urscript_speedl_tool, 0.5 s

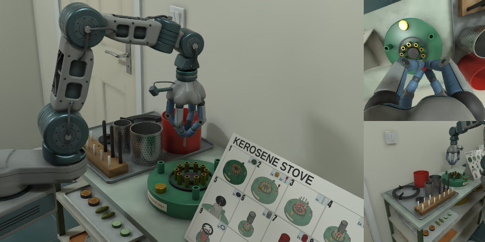R 18 556 1213, -1 100 0, 39 0 92, 8, tips 0 -14 157, 14 0 156, 0 14 157, -13 0 157. Camera 752, 1 40 92, 100 -2 0

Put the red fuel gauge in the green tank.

speedl(in_tool([-0.224, -0.049, 0.031, 0.00, 0.00, 0.00]), a=5)
rq_move(255)
set_thumb([0.000, 0.000, 0.000])
set_index([0.000, 0.000, 0.000])
set_middle([0.000, 0.000, 0.000])
set_ring([0.000, 0.000, 0.000])
